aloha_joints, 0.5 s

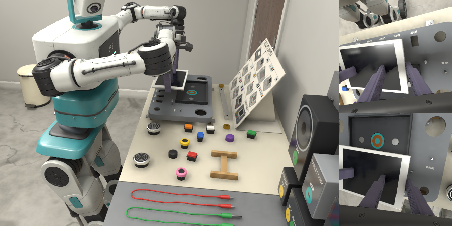R joints 103 -4 -93 94 -80 68 99, 332 178 134, 1 30 -95, -1 -95 -30, 50. L joints 131 90 -120 122 -70 89 34, 330 333 136, 1 -30 -95, -1 95 -30, 49. Torso joints 366. Base. Camera 516 -1003 720, -13 84 -52, 99 16 2
[2.286, 1.578, -2.097, 2.136, -1.223, 1.562, 0.593, 0.39, 1.799, -0.068, -1.616, 1.649, -1.397, 1.188, 1.721, 0.39, 0.366, 0.000, 0.000, 0.000]

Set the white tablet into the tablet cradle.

[2.283, 1.582, -2.099, 2.144, -1.188, 1.530, 0.589, 0.36, 1.791, -0.077, -1.610, 1.644, -1.411, 1.151, 1.726, 0.36, 0.366, 0.000, 0.000, 0.043]
